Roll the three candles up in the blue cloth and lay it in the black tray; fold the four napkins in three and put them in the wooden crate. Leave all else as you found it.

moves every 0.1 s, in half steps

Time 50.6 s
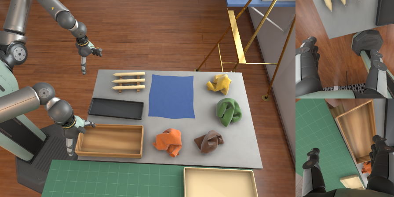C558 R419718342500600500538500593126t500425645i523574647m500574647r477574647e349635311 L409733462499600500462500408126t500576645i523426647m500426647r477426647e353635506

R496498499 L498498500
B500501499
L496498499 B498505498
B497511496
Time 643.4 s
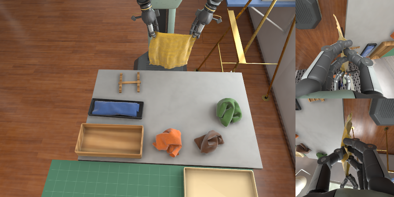C558 R502711492523595479506521598000t500498644i523506644m500513647r477496644e416635538 L558712491462591483494479402000t500505645i523508643m500490649r477507644e646658546

hold
hold
hold
hold
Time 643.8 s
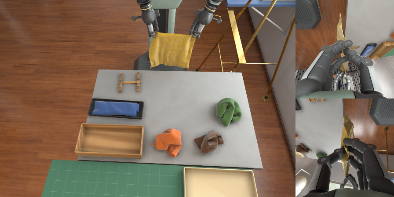C558 R502711492523595479506521598000t500498644i523506644m500513647r477496644e416635538 L558712491462591483494479402000t500505645i523508643m500490649r477507644e646658546

hold
hold
hold
hold
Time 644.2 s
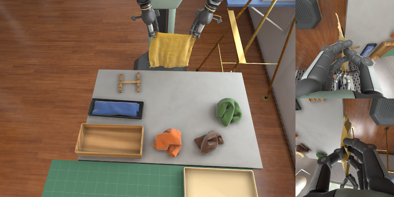C558 R502711492523595479506521598000t500498644i523506644m500513647r477496644e416635538 L558712491462591483494479402000t500505645i523508643m500490649r477507644e646658546

hold
hold
hold
hold
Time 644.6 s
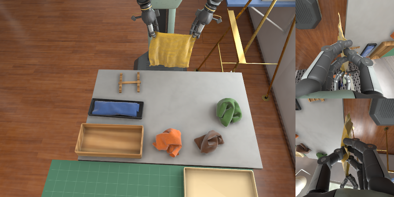C558 R502711492523595479506521598000t500498644i523506644m500513647r477496644e416635538 L558712491462591483494479402000t500505645i523508643m500490649r477507644e646658546

R498508502 L498506500500500498500
R496518500500500502500 L496516500500498496500
R494528500 L494528498500498494500
R496536498500502504500 L494536496500498494500
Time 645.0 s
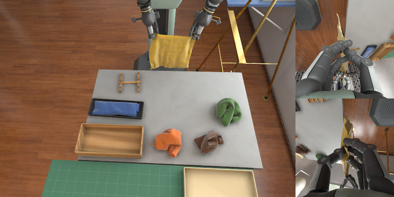C558 R501714491522595479506521598000t500498644i523506644m500513647r477496644e417636536 L558714491463591483494479402000t500505645i523508643m500490649r477507644e644658544

R496542494500502504500e513510485 L494542492498498492500
R495544488498500504500e513512483 L495544486498498492500
R495540480496500504500e513514479 L497540478496500492500
R496538470494502504500e517516477 L496536470494500494500
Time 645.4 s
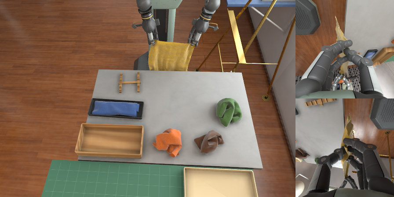C558 R500724488519596478506522597000t500498644i523506644m500513647r477496644e420638532 L557725487469593481494478403000t500505645i523508643m500490649r477507644e642659539

R496536466494502502500e517516479 L496536466494498496500
R498534466494500502500 L496534464494498496500
R498530464494500502500 L498530464494498494500
R496530464494500504500 L498530462494498494500
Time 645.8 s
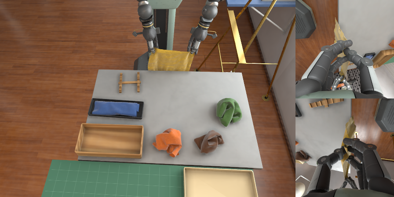C558 R500731481517595475506525597000t500498644i523506644m500513647r477496644e423642528 L556732480472593477494475403000t500505645i523508643m500490649r477507644e638661534

R496528462494502502500 L496526460494498496500e481502477
R496524460494502502500 L497524458494500496500e481502477
R496520460494500500500 L497520456494500498500e481506477
R498520460494500500500 L497520456494498498500
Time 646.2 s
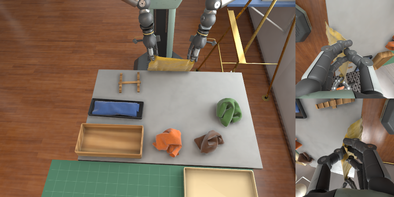C558 R499738471514594470506529595000t500498644i523506644m500513647r477496644e426645524 L555738469475593473494471405000t500505645i523508643m500490649r477507644e634661529

R495520458 L497520454494498498500
R495520458496500502500 L497518454
R495518458494500502500 L495518454496500498500
R497516458494500500500 L497516454494500498500
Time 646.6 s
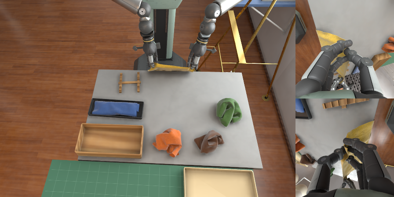C558 R499743461513594467506532595000t500498644i523506644m500513647r477496644e429649521 L555743458476592470494468405000t500505645i523508643m500490649r477507644e630663524

R495514458494502500500 L497516454494498498500
R495514456494502502500 L495512454494498498500
R495512454 L497510452494500498500
R497508452494500500500e523512487 L497508452494500498500e471500478
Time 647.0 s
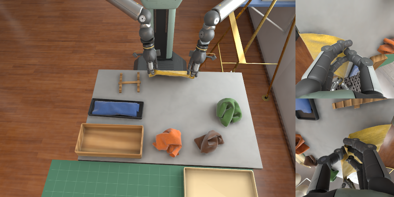C558 R498746451512593464506535593000t500498644i523506644m500513648r477496644e433653518 L554746448477591466494464407000t500505645i523508643m500490649r477507644e626665520

R497508452494500500500e523512487 L497508452494498496500
R495508452494500500500e523516487 L495506452494498498500
R495508456494500500500 L495508456494500498500
R496506460 L498506460
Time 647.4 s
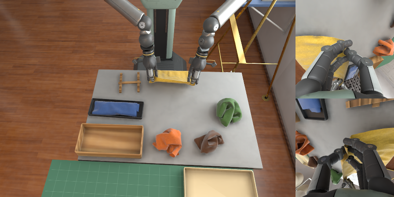C558 R498748440511591461506539592000t500498644i523506644m500513648r477496644e437655515 L553749437478590463494461408000t500505645i523508643m500490649r477507644e620666516

R496504470496500502500 L498502470496498498500
R497502480 L499500480
L499498490
R498498500 L500498500498500500500
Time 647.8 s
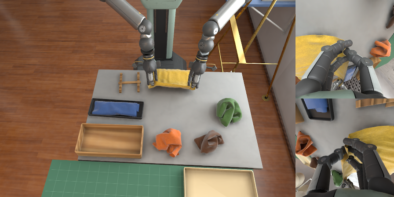C558 R497749435510591460505540591000t500498644i523506644m500513648r477496644e440657514 L553750431479590462495460409000t500505645i523508643m500490649r477507644e617667513

hold
hold
hold
L498498502
R498504504498502500500 L498504504498500498500
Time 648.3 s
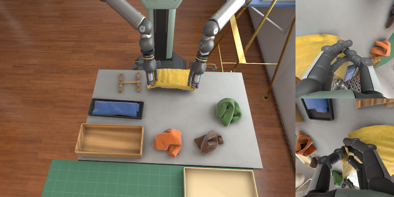C558 R497749435510591459505540591000t500498644i523506644m500513648r477496644e440657514 L553750431479590461495459409000t500505645i523508643m500490649r477507644e617667514

R498508504494502500500 L497508510496500498500
R496514506492502500500 L497516514494498498500
R496518508490502503500 L497520518492498496500
R497522514490502503500 L495524524490498497500
